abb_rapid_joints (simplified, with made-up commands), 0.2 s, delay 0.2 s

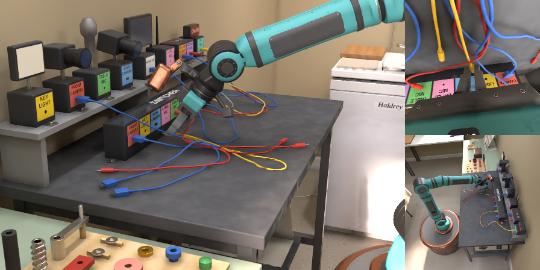R joints -19 -3 114 -11 34 18, 702 200 45, 58 9 -81, -15 99 1, 10. Camera 211 1380 463, 31 -89 -32, -94 -33 1
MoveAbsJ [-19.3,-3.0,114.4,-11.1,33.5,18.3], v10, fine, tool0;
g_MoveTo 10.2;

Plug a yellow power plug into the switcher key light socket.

MoveAbsJ [-25.0,-0.4,110.4,-25.2,39.2,42.7], v300, fine, tool0;
g_MoveTo 0.0;
